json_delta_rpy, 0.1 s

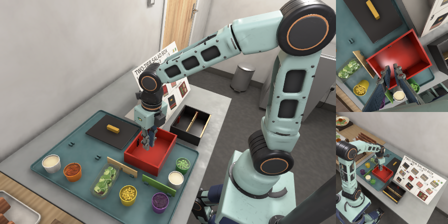R 405 48 95, -1 -1 -100, -30 -95 1, 13. Base. Camera 207 493 663, 24 -73 -64, -91 -40 12

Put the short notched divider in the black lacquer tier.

{"arm": {"position": {"x": 7.5, "y": 20.2, "z": -1.2}, "rotation": {"roll": 0.1, "pitch": 0.0, "yaw": 4.7}}}
